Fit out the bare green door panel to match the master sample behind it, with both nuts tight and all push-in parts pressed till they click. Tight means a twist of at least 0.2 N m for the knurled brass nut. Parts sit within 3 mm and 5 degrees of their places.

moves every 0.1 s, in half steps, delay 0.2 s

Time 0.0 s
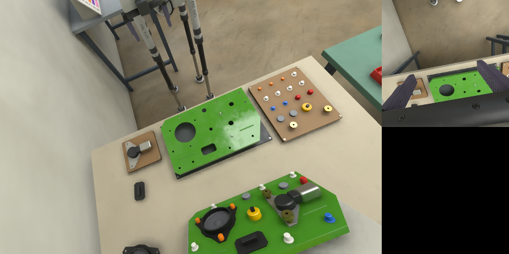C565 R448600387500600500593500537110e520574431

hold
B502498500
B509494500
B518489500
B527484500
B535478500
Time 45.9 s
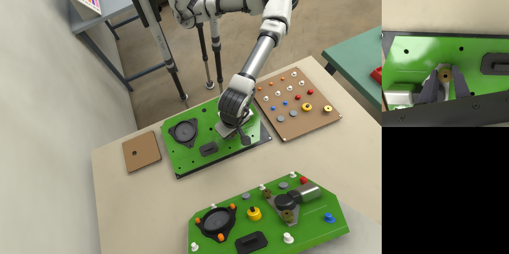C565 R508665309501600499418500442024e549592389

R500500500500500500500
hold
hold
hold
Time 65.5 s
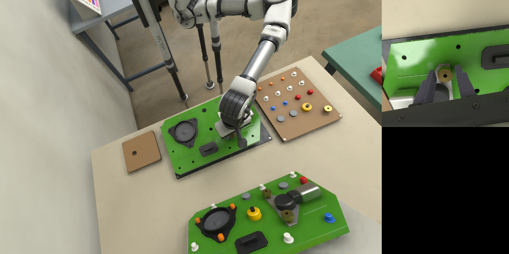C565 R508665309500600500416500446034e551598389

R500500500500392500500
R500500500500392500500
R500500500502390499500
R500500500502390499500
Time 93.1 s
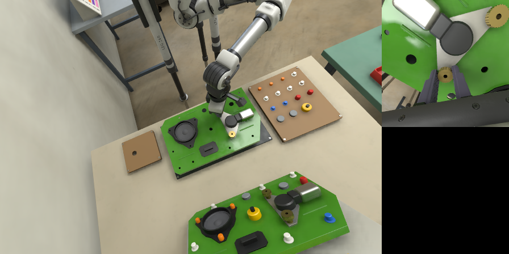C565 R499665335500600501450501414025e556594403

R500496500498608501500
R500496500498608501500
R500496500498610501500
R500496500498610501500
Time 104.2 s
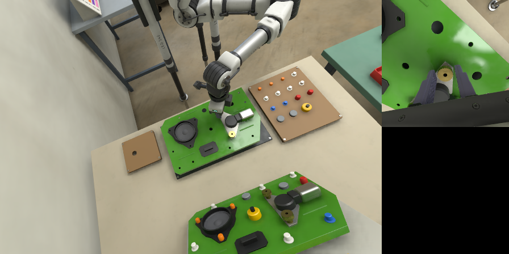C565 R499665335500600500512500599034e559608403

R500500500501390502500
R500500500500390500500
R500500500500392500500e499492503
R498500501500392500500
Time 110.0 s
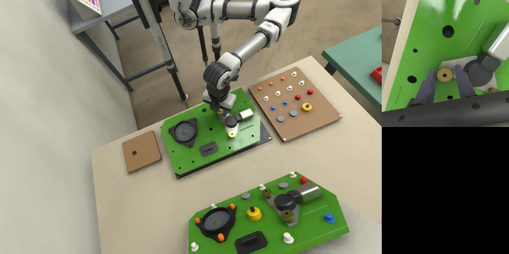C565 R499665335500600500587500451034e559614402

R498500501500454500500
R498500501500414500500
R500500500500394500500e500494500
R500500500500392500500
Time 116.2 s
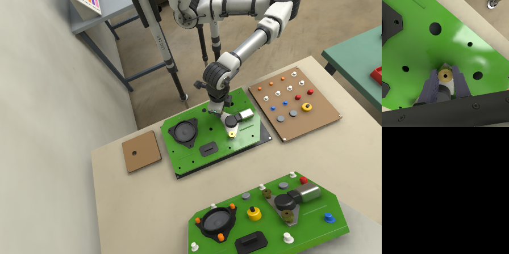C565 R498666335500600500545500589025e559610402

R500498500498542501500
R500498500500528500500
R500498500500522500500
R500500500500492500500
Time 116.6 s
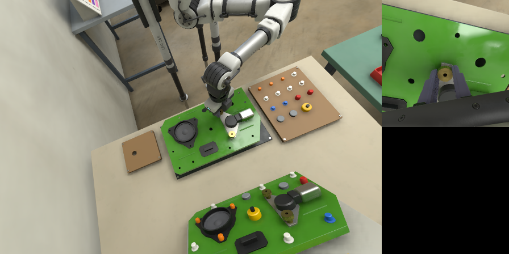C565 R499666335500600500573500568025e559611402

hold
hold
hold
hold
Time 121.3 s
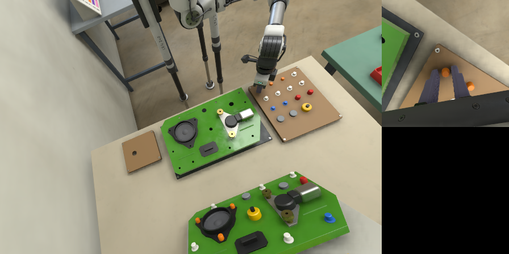C565 R544676366500600500541500591015e563620454

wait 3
R500480500
R494460499
R477444491
R453438478
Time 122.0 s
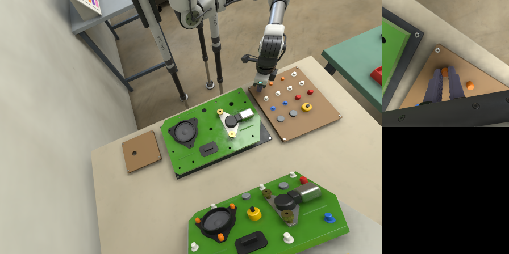C565 R544675366500600500541500591012e563619454

R429444467
R413456461
R405466456
R403474456
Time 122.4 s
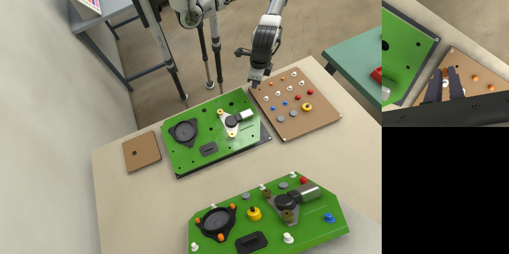C565 R535662362500600500541500591012e564612447

R401478457501502502500
R400480455
R401482454
R401484454
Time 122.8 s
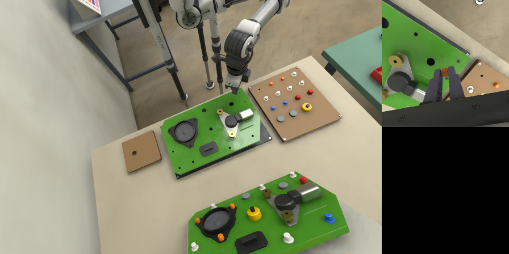C565 R513656352500600500541500591012e564605427

R401488454
R400490455
R399492453
R400496452
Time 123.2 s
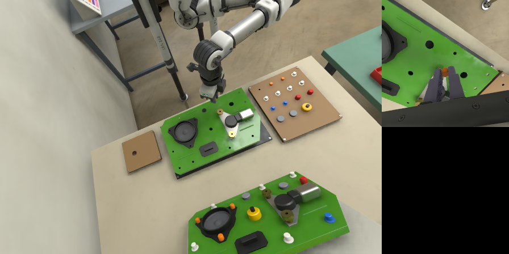C565 R491652342500600500542500591012e558599403

R401500454
R400502455
R401506454e428504413
R405514456
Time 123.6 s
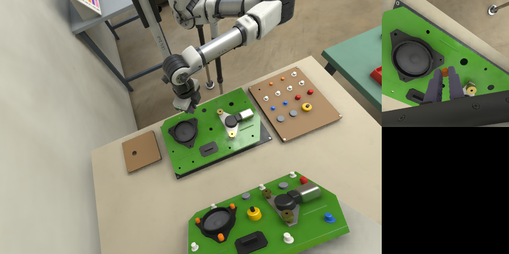C565 R466651331500600500542500591012e541595377

R420524464
R438530471
R464528481
R483524492
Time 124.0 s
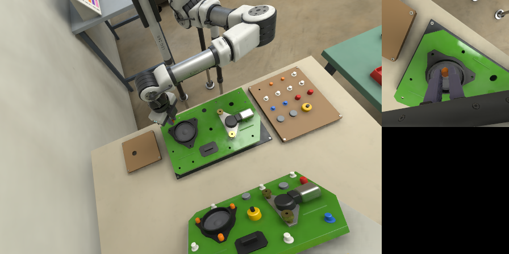C565 R447655323500600500542500591012e527598363

R496514498
hold
hold
R498512501
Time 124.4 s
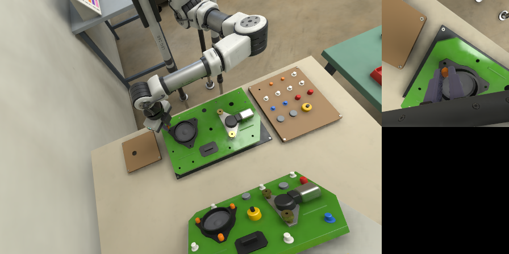C565 R444659321500600500542500591012e525599361

R497524499
R497526499
R499524498
R500518500
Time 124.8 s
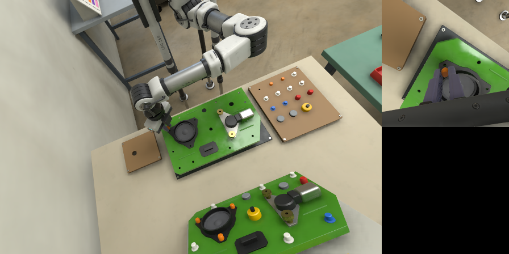C565 R443662321500600500542500591012e525600361

R500514500
R500508500
hold
hold
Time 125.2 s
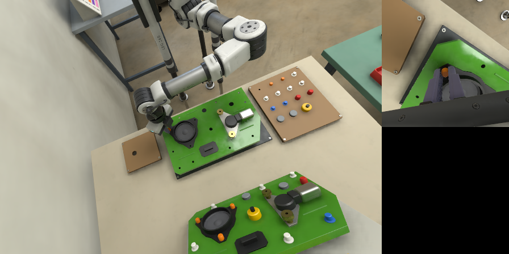C565 R443666321500600500542500591012e525603360

R500510500
R500520500
R500520500
R502522499
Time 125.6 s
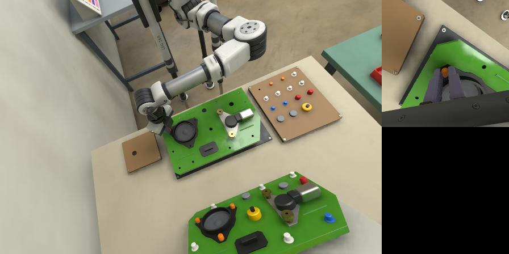C565 R443667321500600500542500591012e525603360

hold
hold
R502510499
R502500499
R502498499
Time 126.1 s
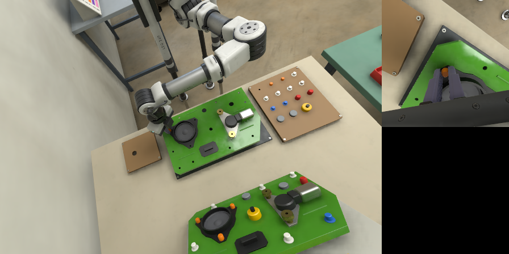C565 R443668321500600499542501591012e524603360

hold
hold
R502498499500500500510
hold
hold
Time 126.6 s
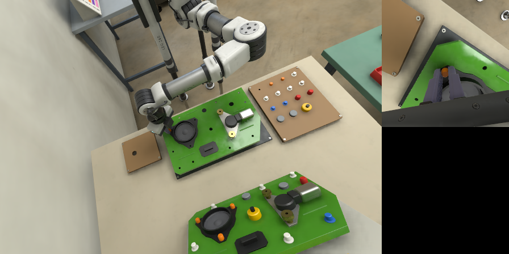C565 R443668321500600500542500591012e525603360

hold
R500488500500500500504
R500472500
R518460510500494500500
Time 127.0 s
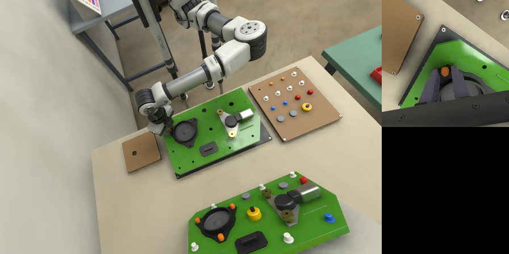C565 R443666321500600500542500591026e525603360

R548458524500486500500
R575468532500480500500
R590480540500476500500
R597490544500476500500
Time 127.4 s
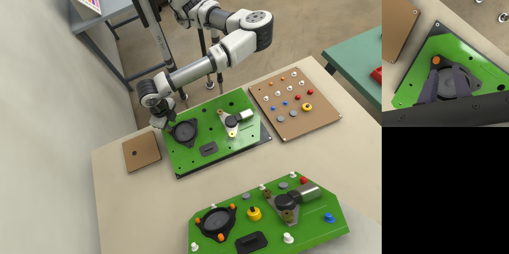C565 R453658325500600500533501594026e533598367

R597496544502476499500
R597502544502476499500
R597504544502476499500
R597504544500476500500
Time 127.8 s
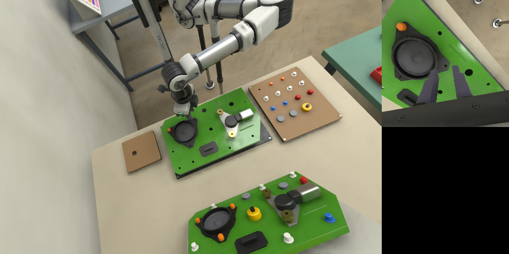C565 R474657334500600499516501599026e548597386

R597506544500476500500
R597510544502476499500
R597510544502476499500
R597510544502476499500
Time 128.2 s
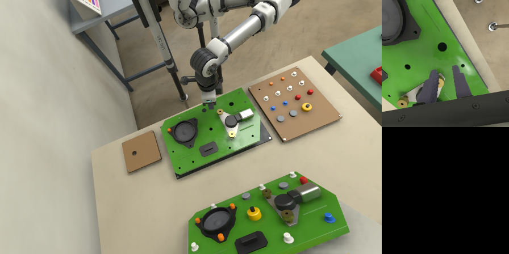C565 R496658344500600499497501600026e559598408

R596512543500476500500
R598514542500476500500
R598514542502478499500
R596514543502478499500
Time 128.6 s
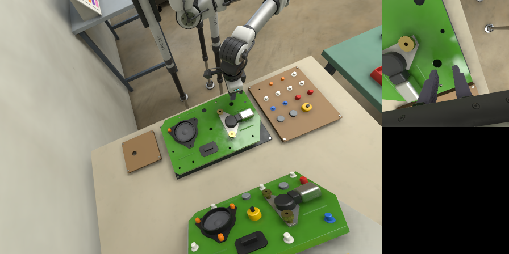C565 R514660352500600499481501598026e563600426

R596516543500476500500e495520584
R596520543500476500500
R594522542500476500500
R586522537501476497500
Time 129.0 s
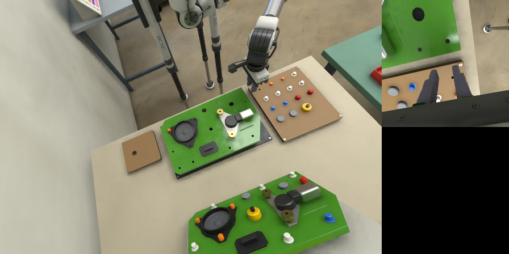C565 R539665362499600500462500593026e563605450

R572522530502476499500
R552520521500478500500
R533518514499482498500
R516514506499488498500
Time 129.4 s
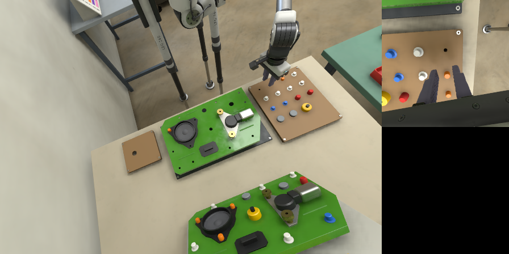C565 R554669369499600500447500585026e561607459

R506506501
hold
hold
R502510503
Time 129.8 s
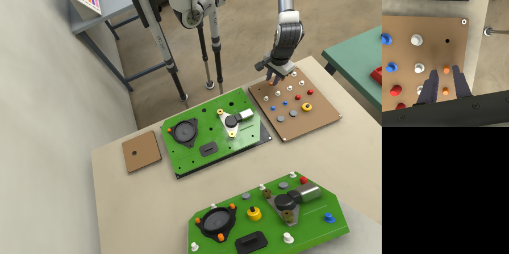C565 R556671370500600499442500582026e561608461

R506522506
R505524504
R501520502501500502474
R499512498
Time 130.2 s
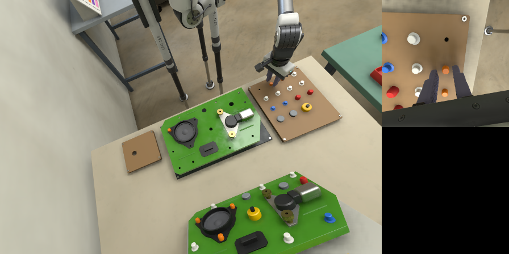C565 R557675371500600500442500582026e561610461

hold
R500502500
hold
hold
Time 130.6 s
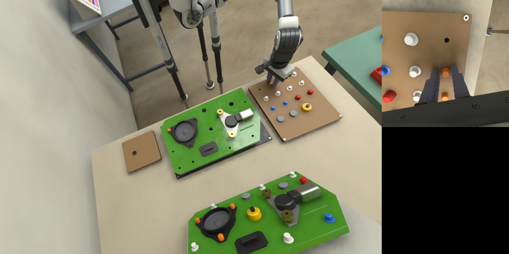C565 R557676371499600500442500582013e561610461

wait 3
R500482500
R496462498
R474450488
R448448479
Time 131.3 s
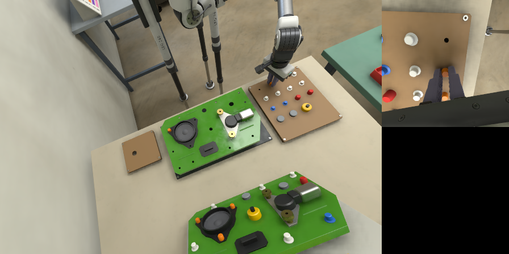C565 R557674371499600500442500582013e561608461

R426454467
R412464459500500500500
R408470457
R405474456e509482425
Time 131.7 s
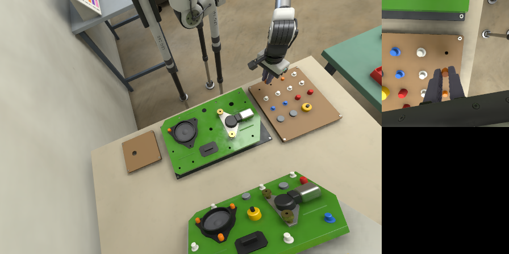C565 R547664366500600500442500582013e561604456

R405476456e506484417
R405478456
R405480456
R404482455500500500500
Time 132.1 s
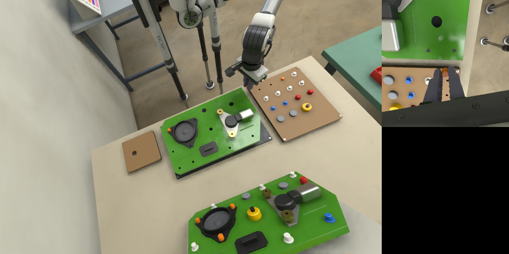C565 R524657356500600500442500582013e563597435

R404486455
R404488455
R403490456
R403494456
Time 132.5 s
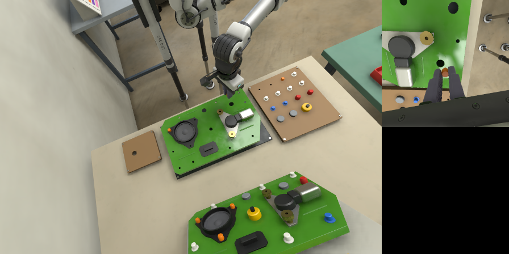C565 R503654346500600500442500582013e559592413

R404500455
R410508456
R424518463
R442526473
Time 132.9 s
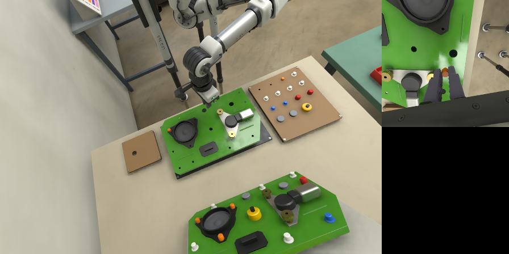C565 R484653337500600500442500582013e552589396

R467526486
R484522494
R496514498
hold
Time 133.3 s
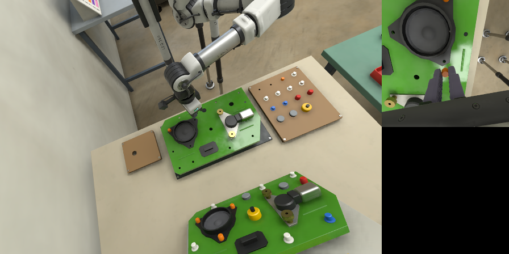C565 R471658331500600500442500582013e545590383

hold
hold
R502510499
R503522498
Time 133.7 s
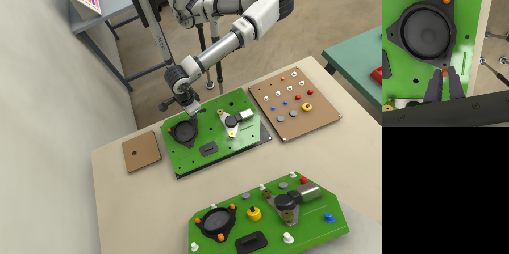C565 R470659331500600499442500582013e544591383

R503526498
R502522499
R500518500
R500514500
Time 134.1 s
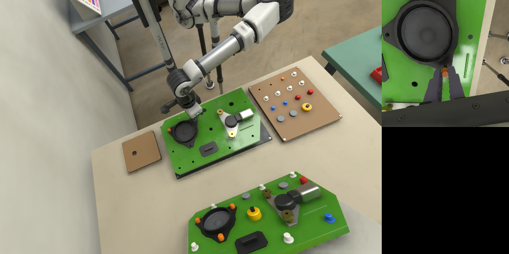C565 R471664331500600500442500582013e545594382

R500508500
hold
hold
R501510502
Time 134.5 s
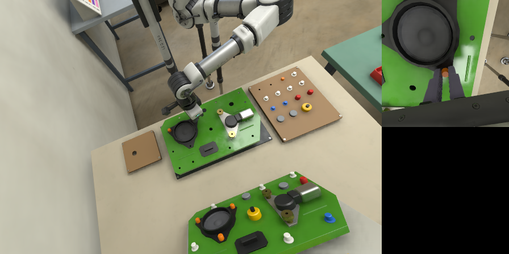C565 R471666331500600499442500582013e545594382

R501520502
R502520499
R503522501
hold
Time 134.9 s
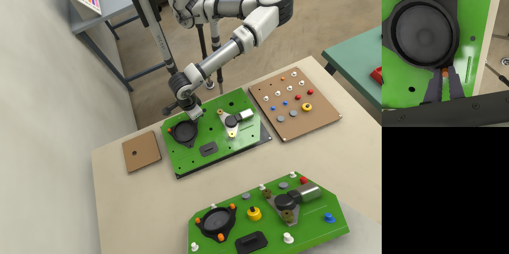C565 R471667331500600499442501582013e545595381

R503520501
R503510501
R503498501
R503496501
hold
